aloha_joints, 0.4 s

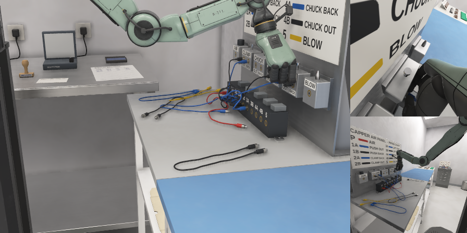R joints 9 38 72 -17 -94 78, 763 -143 160, 20 31 -93, 9 -95 -30, 2, tips 18 40 129, 25 67 131, 8 54 75, -14 52 68. Torso joints 764. Base. Camera 219 -1326 477, 17 93 -32, 98 -18 -1
[0.160, 0.670, 1.254, -0.293, -1.643, 1.356, 0.01, 0.018, 0.040, 0.129, 0.025, 0.067, 0.131, 0.008, 0.054, 0.075, -0.014, 0.052, 0.068, 0.764, 0.000, 0.000, 0.000]

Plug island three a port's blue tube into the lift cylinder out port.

[0.160, 0.671, 1.249, -0.292, -1.641, 1.355, 0.12, 0.021, 0.033, 0.128, 0.023, 0.079, 0.130, 0.008, 0.053, 0.085, -0.014, 0.051, 0.074, 0.764, 0.000, 0.000, 0.000]
